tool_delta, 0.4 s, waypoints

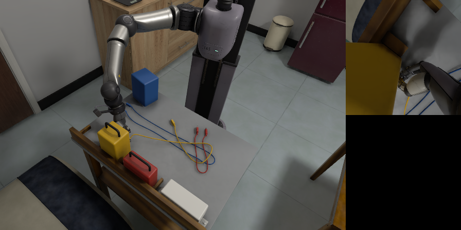R -125 747 550, 58 44 -68, -29 90 34, 3, tips 12 37 101, 20 52 107, 6 52 107, -8 34 55. Base. Camera 788, 5 73 68, 100 -7 0

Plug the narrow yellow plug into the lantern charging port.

R508499500500499502497t502507497i499495499m500496499r500500500 B500500500
